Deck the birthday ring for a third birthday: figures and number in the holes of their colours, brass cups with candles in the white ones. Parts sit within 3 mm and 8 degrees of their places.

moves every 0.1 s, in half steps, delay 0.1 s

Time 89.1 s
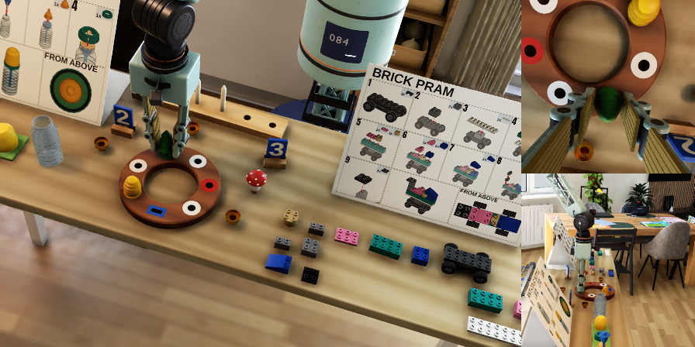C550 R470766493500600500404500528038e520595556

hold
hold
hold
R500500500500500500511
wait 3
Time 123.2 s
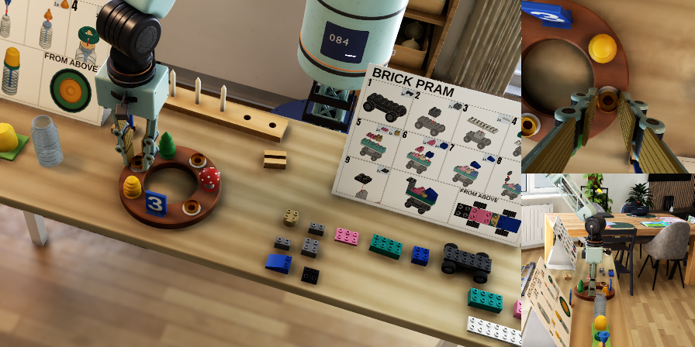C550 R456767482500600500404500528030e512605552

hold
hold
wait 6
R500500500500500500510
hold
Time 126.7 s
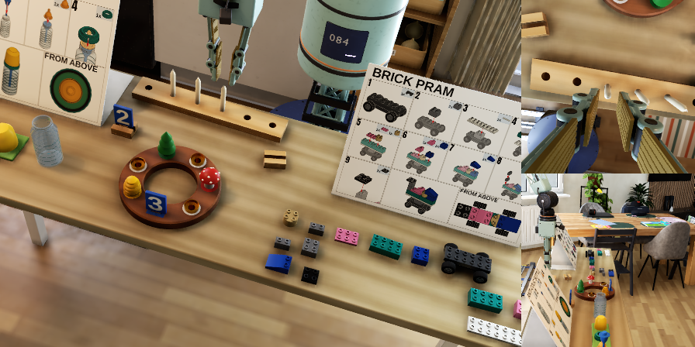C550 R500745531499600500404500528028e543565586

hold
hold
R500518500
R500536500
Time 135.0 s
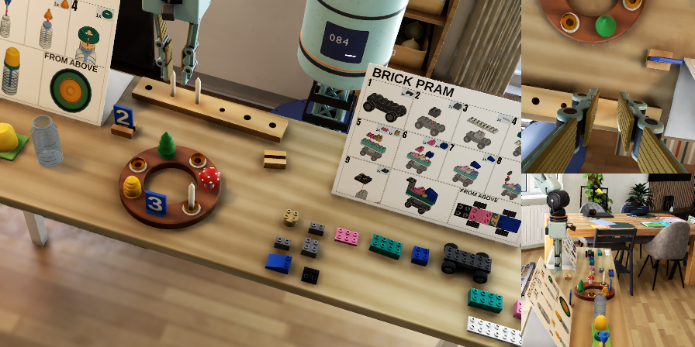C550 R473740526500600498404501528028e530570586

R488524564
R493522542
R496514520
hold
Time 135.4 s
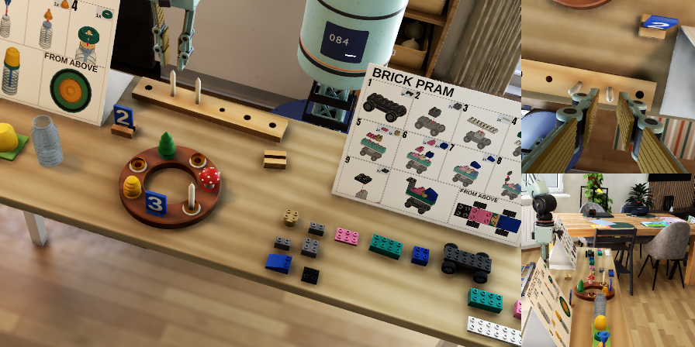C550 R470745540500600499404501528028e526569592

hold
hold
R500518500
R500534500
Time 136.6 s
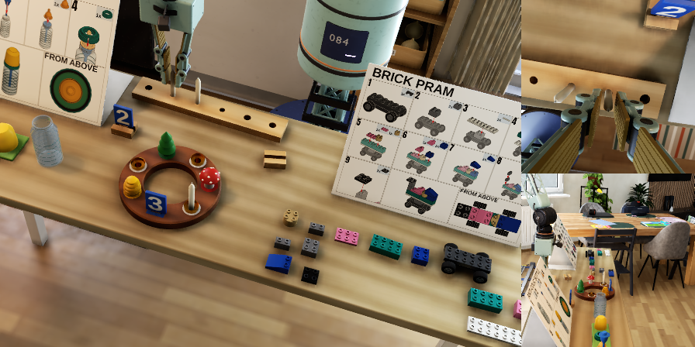C550 R470759541500600501404500528020e519576585

hold
hold
hold
hold
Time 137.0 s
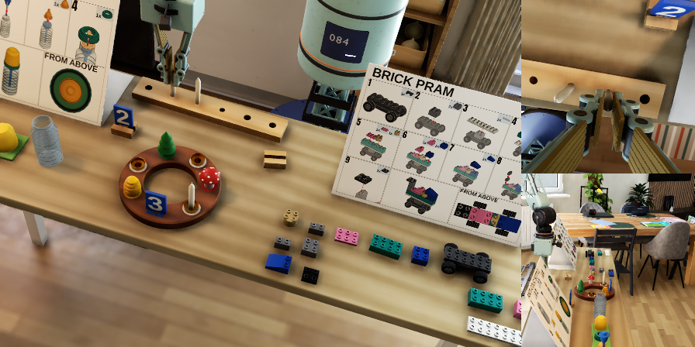C550 R470759541500600500404500528011e519576585

hold
R500474500
R498450493
R492438461
R483452423
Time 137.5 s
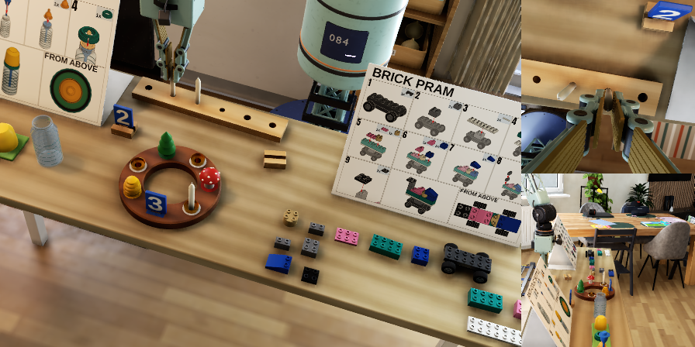C550 R470754541500600500404500528011e522574587

R475470395
R474484388
R470496383
R473502383
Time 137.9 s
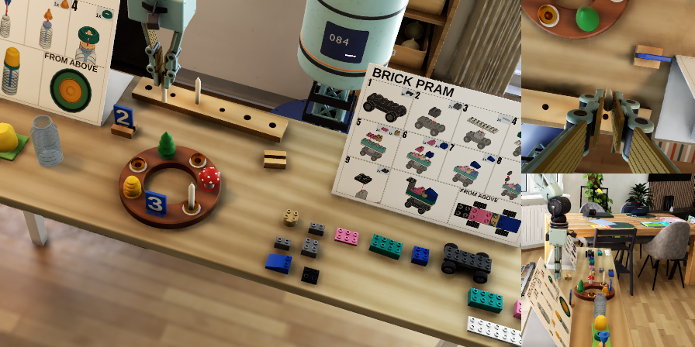C550 R465746522500600501404500528011e523577580

R473506383
R472512384
R472516393
R477520405
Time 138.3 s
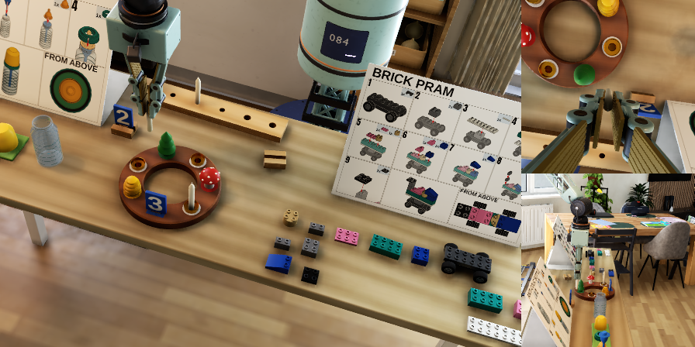C550 R459746498501600502404500528011e519588566

R485522433
R492522458
R498514482
R498506493
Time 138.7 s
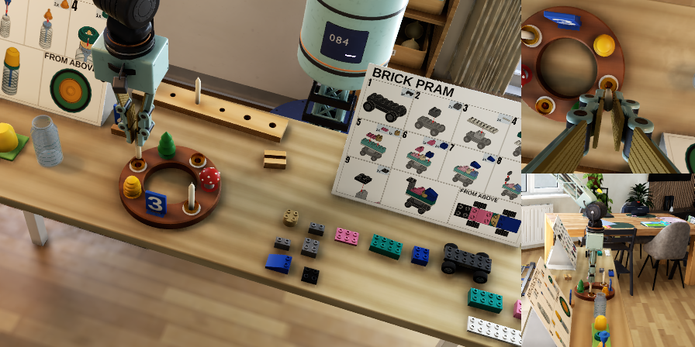C550 R456750483501600502404500528011e516597557

hold
hold
hold
R499502501
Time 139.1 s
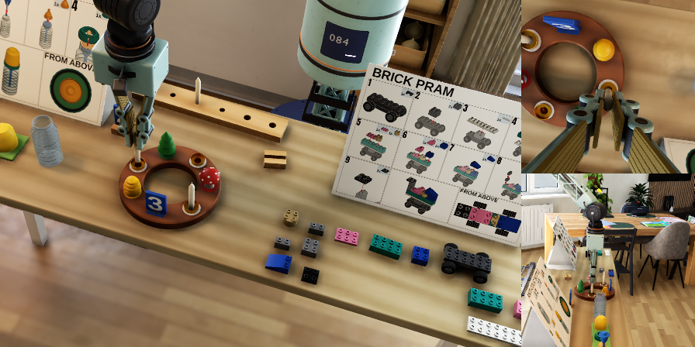C550 R456751482500600500404500528011e516597556

hold
R499506499
R499508499
R500510500
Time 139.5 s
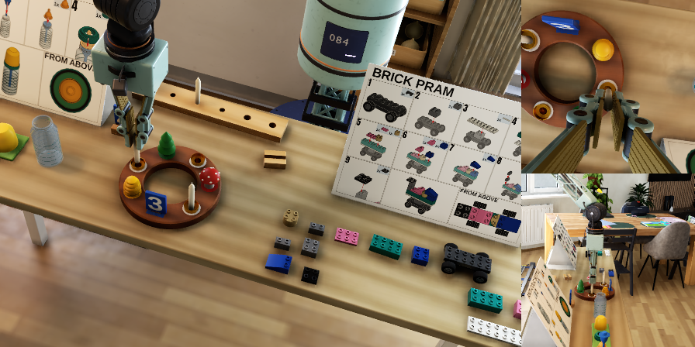C550 R455751482500600500404500528011e516598556

R501510501
R500510500
R500510500
R500510500
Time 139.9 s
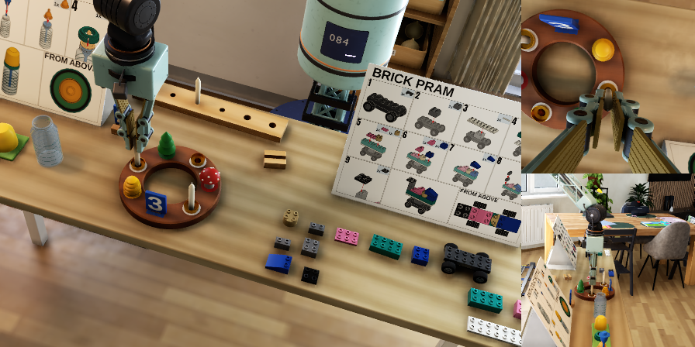C550 R455754482500600500404500528011e515599556

R500510500
R500510500
R500510500
R500510500
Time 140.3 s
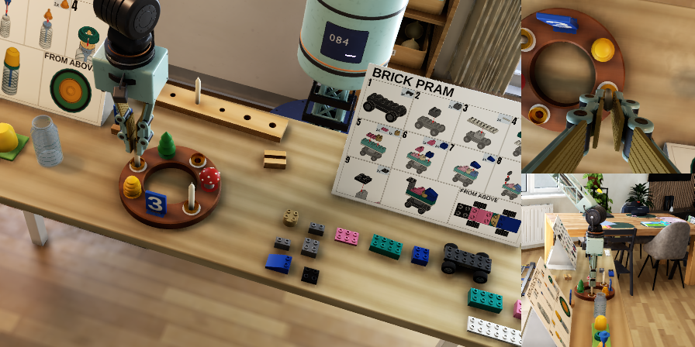C550 R455756482500600500404500528011e515600555

R500510500
R500506500
hold
hold
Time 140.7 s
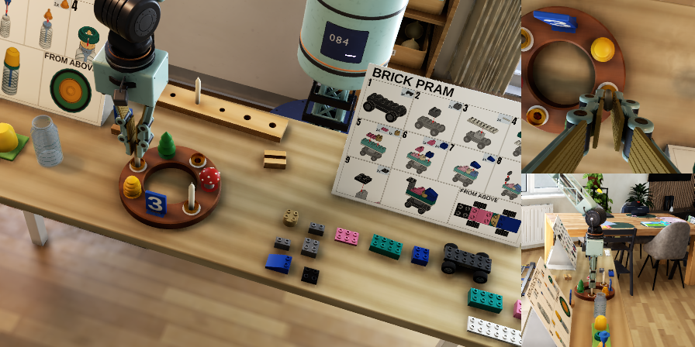C550 R455758482500600500404500528011e514600555

hold
R500500500500500500513
hold
hold
hold
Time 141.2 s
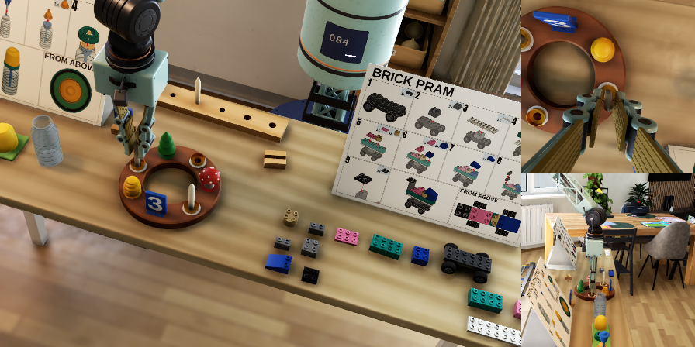C550 R455758482500600500404500528023e514601555

hold
hold
R500488500
R500466500
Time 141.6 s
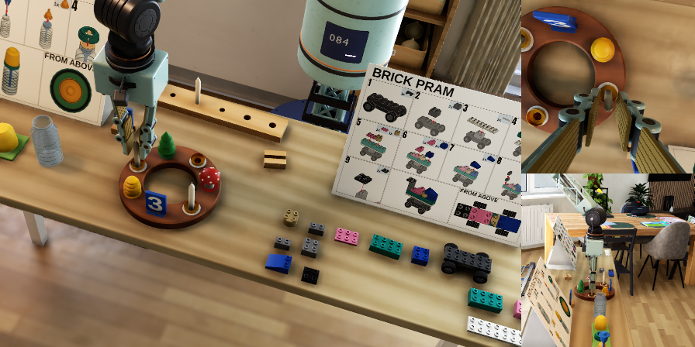C550 R456758482500600500404500528024e514600555

R506442511
R516426530
R529428555500500500504
R541442574
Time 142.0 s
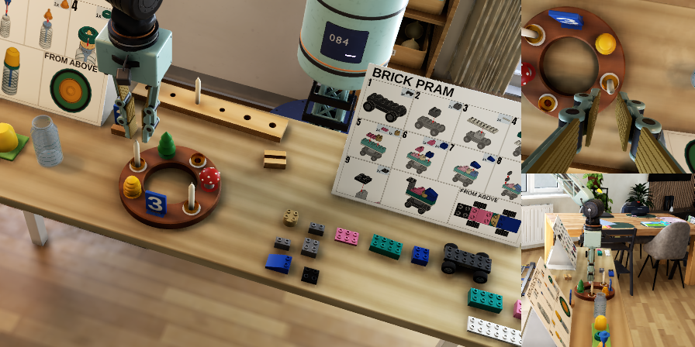C550 R458745486499600499404499528024e518594560

R549466586
R552482592
R552492595
R551500596
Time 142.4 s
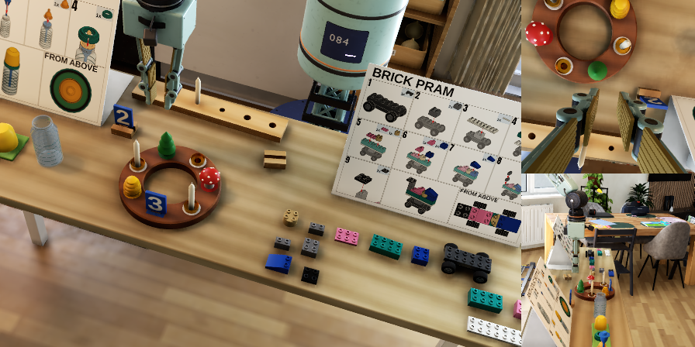C550 R468738504498600498404499528028e527579573

R551508596
R551514593
R549520586
R543522578
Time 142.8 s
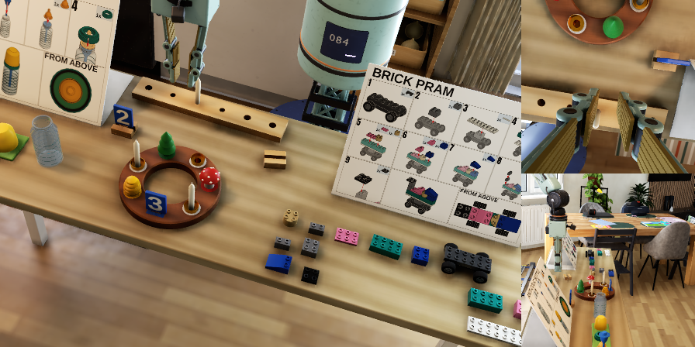C550 R479740524499600498404499528028e533570584

R532524560
R522522541
R513516522
hold
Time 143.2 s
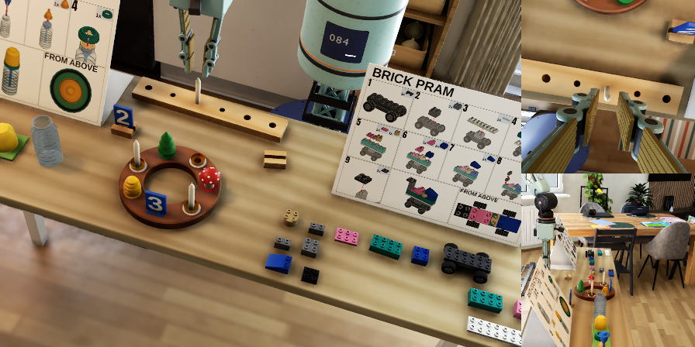C550 R485745536499600499404499528028e535566589

hold
hold
R500502500501500499500
hold
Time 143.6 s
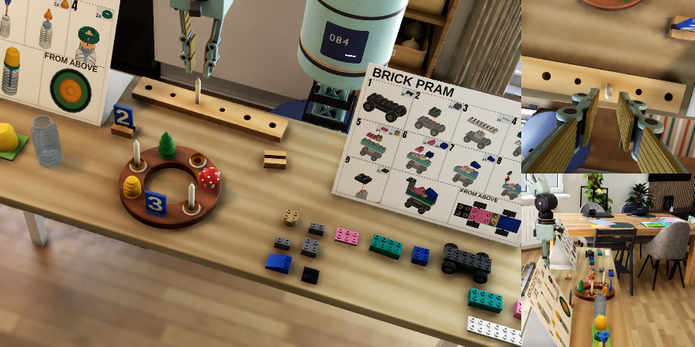C550 R485745536500600500404500528028e534567589

hold
R500516500
R499534501
R499550501
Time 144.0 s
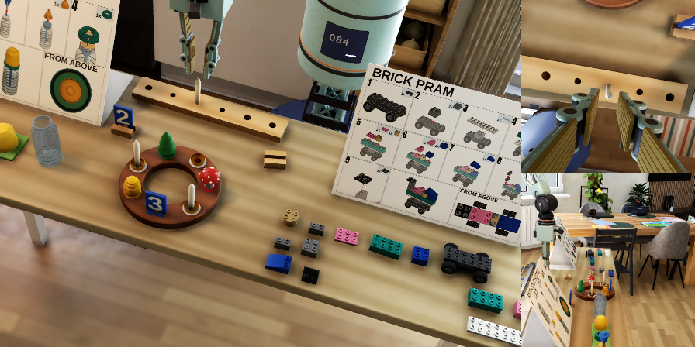C550 R485748536500600500404500528028e534567588

R501550501
R501542501
R500530500500500500492
R500516500
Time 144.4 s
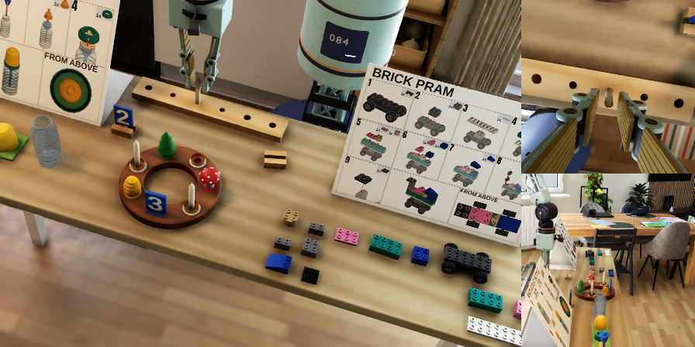C550 R485757536500600500404500528028e528572583

hold
R500502500
R500500500499500501488
hold
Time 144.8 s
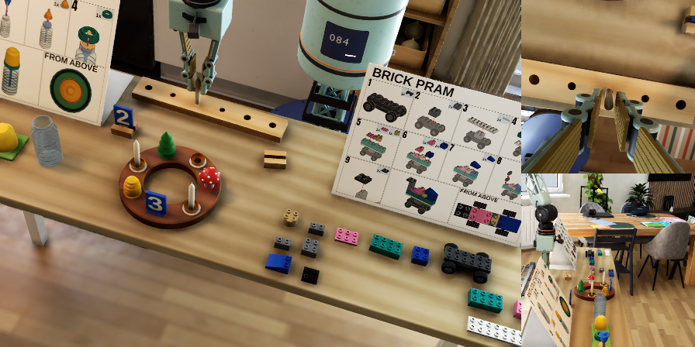C550 R485759536500600500404500528017e527574581

hold
hold
hold
hold
R500480500
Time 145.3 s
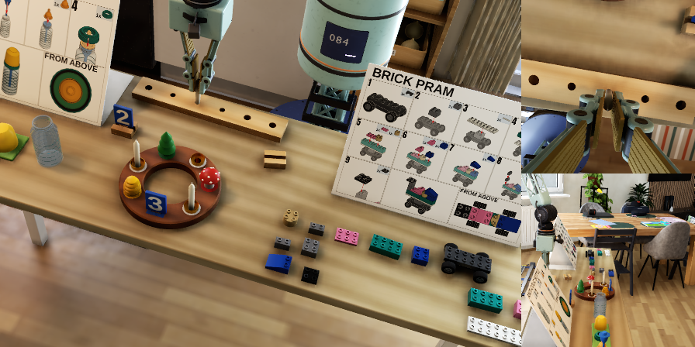C550 R485759536500600500404500528011e527574581

R500458497
R501444474
R502446446
R505462419
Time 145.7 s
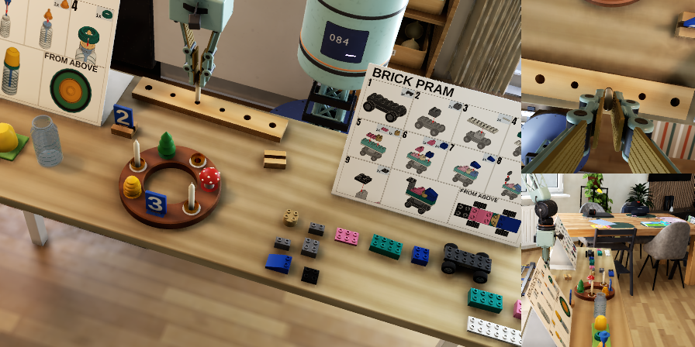C550 R485751535500600499404500528011e531570584

R507478407
R505496398
R505500398
R507506399
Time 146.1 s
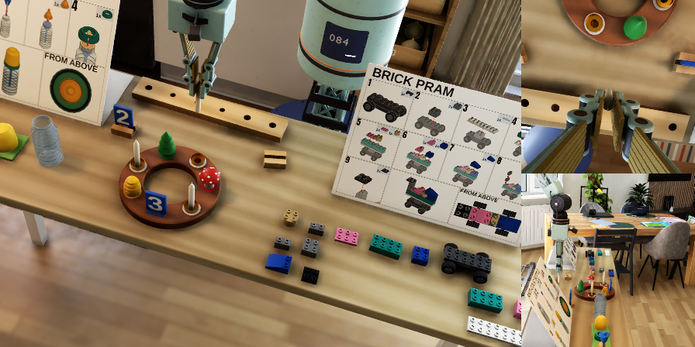C550 R486746516500600501404500528011e535573577

R507512399
R506516412
R503518425
R503520449
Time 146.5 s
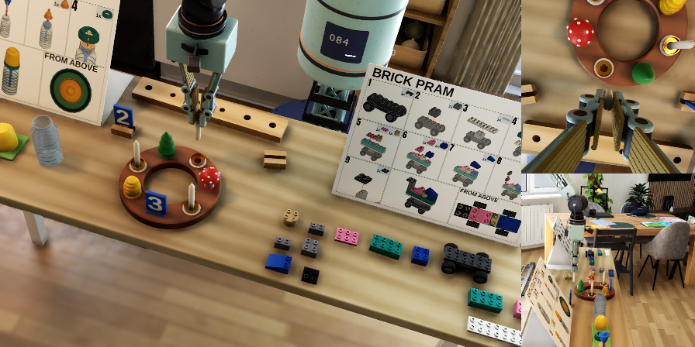C550 R487747496500600502404500528011e535580565

R501522472
R501514490
hold
hold
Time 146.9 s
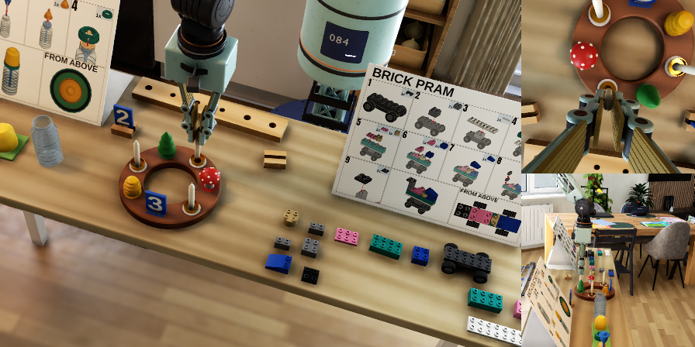C550 R488751488500600501404500528011e534585559

hold
hold
hold
R500502500
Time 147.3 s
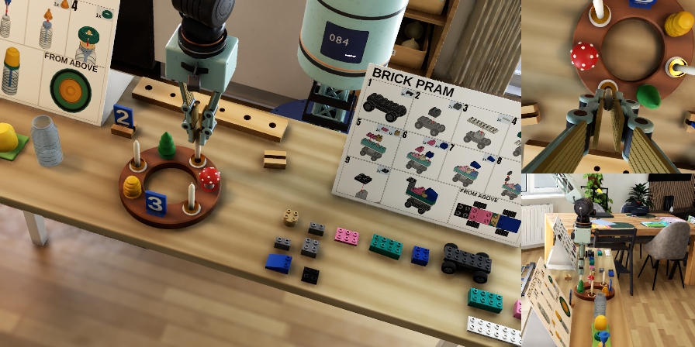C550 R488751488500600500404500528011e534584560

R500506500
R500508500
R500510500
R501510501
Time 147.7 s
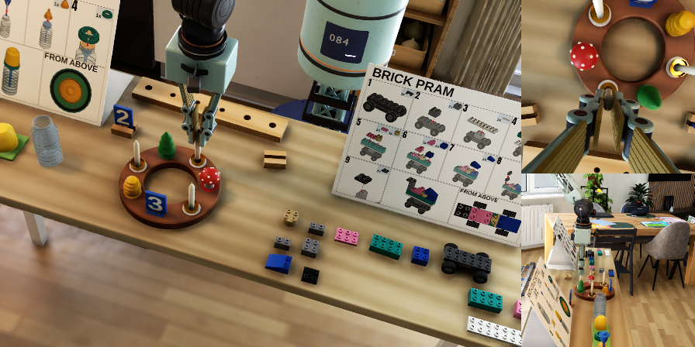C550 R488752488500600500404500528011e534585559

R500512500
R500510500
R500510500
R500510500
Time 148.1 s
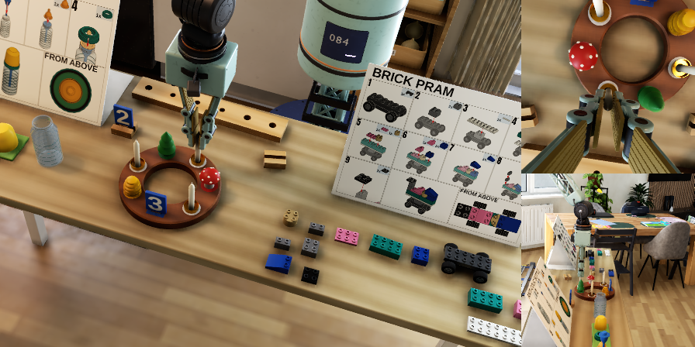C550 R488755488500600500404500528011e533586558

R500510500
R500510500
R500508500
R500508500
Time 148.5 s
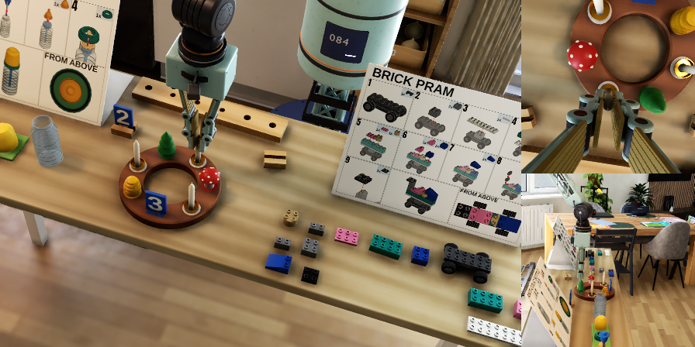C550 R488757488500600500404500528011e532587557

R500506500
hold
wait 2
R500500500500500500513
hold
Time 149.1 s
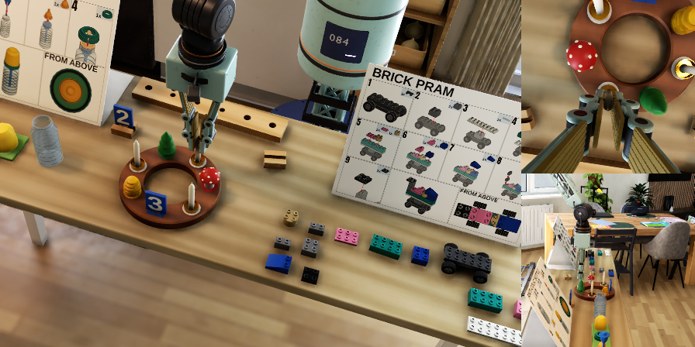C550 R488758488500600500404500528011e532587557

hold
hold
hold
hold
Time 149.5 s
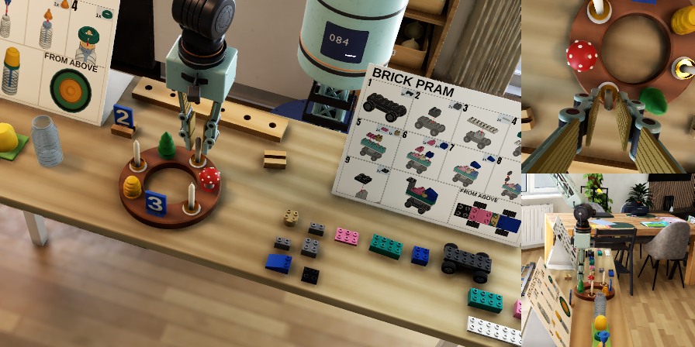C550 R488758488500600500404500528024e532587557

R500488500
R499470499
R493446499
R486424498
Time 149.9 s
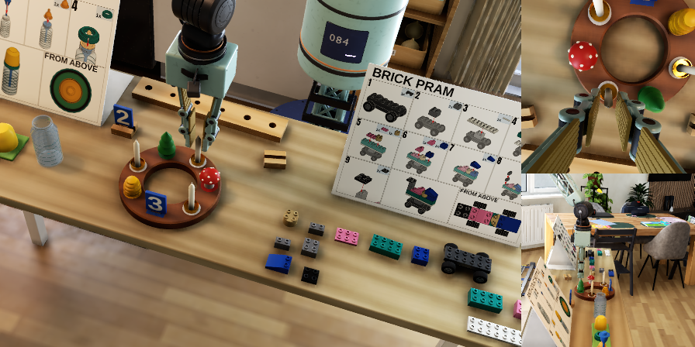C550 R488753488500600500404500528024e533586558

R479410497501500499540
R474404496501500499540
R471414496501500499540
R473426495500500500540
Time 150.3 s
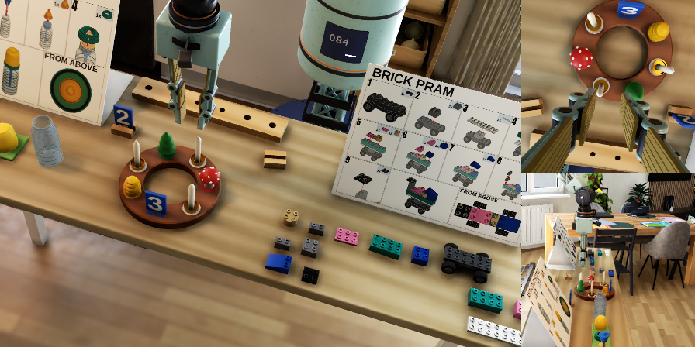C550 R483735487500600499404500528043e536579565

R477444496501500501540
R481468497501500501540
R487486497500500500540
R494498500501500499540
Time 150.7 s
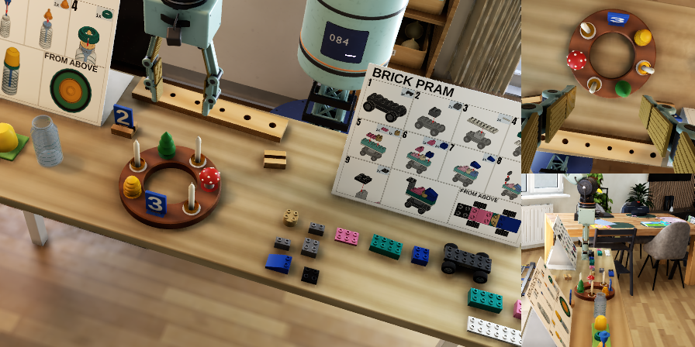C550 R479724487500600500404500528100e536577569

R500500500500500500533
hold
R500500500
hold
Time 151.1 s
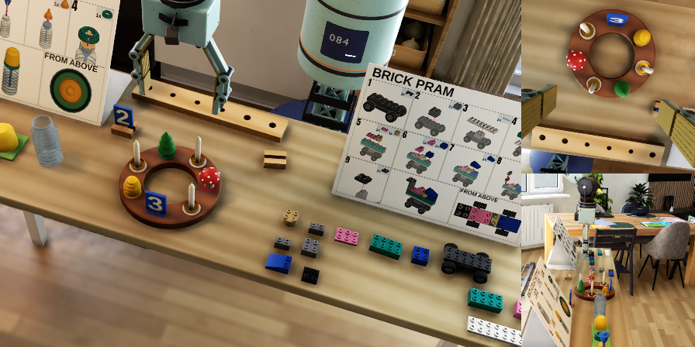C550 R478724487500600500404500528140e536577569

hold
hold
hold
hold
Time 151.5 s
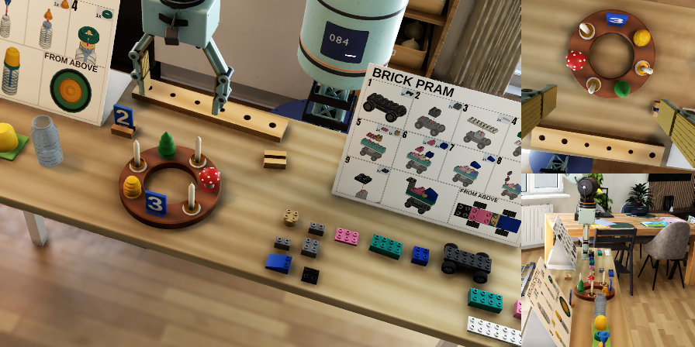C550 R478724487500600500404500528140e536577569

hold
hold
hold
hold
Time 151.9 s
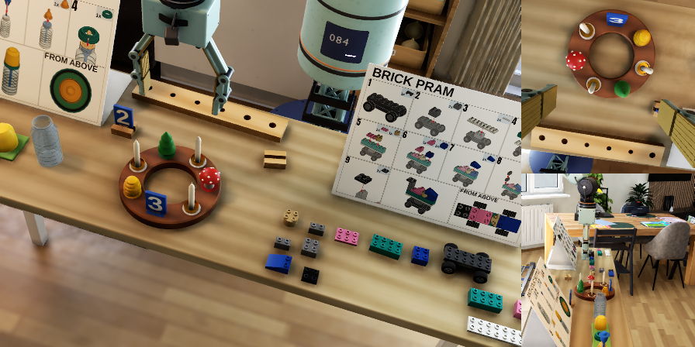C550 R478724487500600500404500528140e536577569

done
